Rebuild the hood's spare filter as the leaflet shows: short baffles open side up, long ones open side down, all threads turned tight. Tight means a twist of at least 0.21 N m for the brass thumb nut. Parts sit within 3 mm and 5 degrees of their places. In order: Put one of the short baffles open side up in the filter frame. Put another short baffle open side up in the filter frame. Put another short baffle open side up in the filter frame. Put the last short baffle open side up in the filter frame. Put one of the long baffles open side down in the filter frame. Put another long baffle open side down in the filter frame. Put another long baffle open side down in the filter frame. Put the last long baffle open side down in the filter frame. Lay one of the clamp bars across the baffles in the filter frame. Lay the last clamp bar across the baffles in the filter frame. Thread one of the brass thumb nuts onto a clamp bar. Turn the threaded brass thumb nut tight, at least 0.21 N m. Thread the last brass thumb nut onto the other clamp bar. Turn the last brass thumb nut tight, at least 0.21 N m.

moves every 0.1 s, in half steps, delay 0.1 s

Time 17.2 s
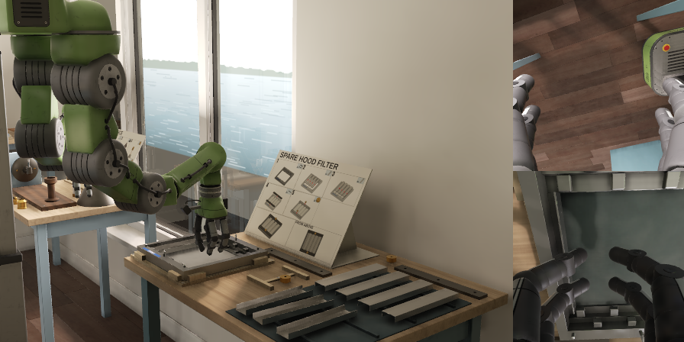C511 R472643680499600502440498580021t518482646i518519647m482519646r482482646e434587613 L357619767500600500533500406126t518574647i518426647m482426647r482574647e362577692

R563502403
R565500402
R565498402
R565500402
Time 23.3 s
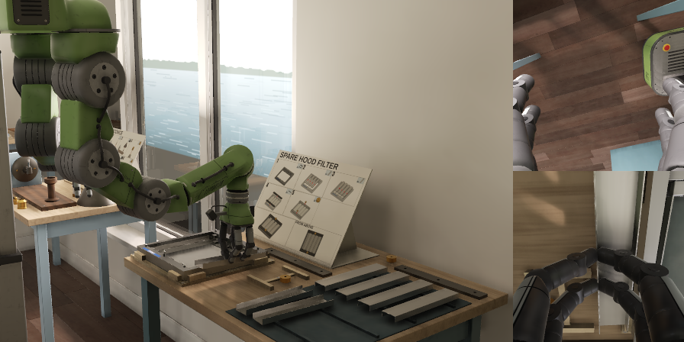C511 R483641665496600496439501579000t518494645i518505646m482505645r482494645e437587608 L357619767500600500533500406126t518574647i518426647m482426647r482574647e362577693

R435496589501500502500
R439496591499500503500
R439496591
R440494593502500503500
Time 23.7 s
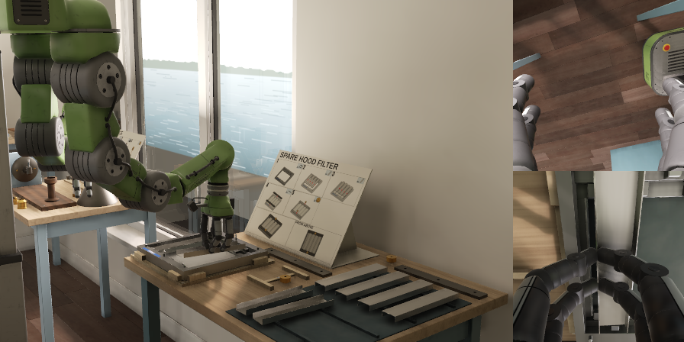C511 R469641685495600494439502579000t518494645i518505646m482505645r482494645e436584620 L357619767500600500533500406126t518574647i518426647m482426647r482574647e362578692

R441494592
R449496581
R461500561
R477502536501500502500
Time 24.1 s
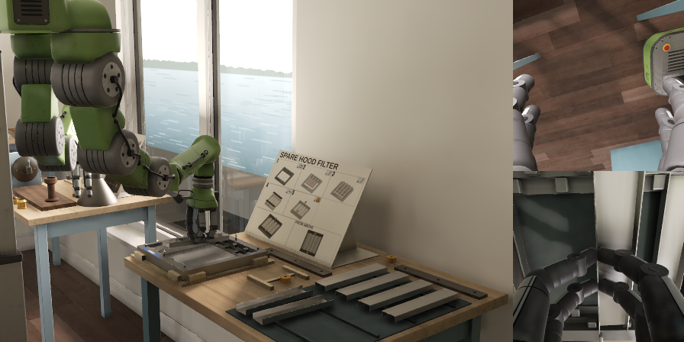C511 R458641702494600494439501579000t518494645i518505646m482505645r482494645e435579633 L357619767500600500533500406126t518574647i518426647m482426647r482574647e362577692

R492500514
R500498500503500501500
hold
hold
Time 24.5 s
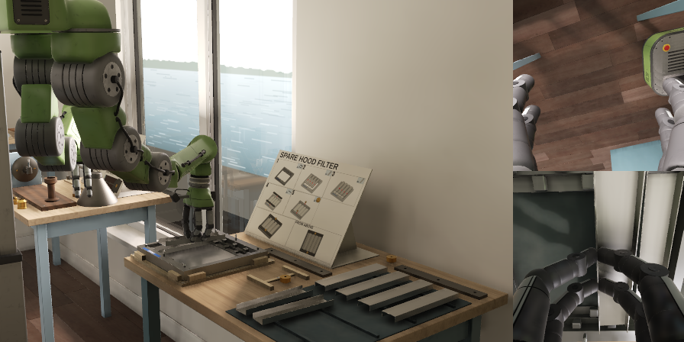C511 R456641704493600494439500579000t518494645i518505646m482505645r482494645e435578635 L357619767500600500533500406126t518574647i518426647m482426647r482574647e362577692

hold
hold
R500498500
hold
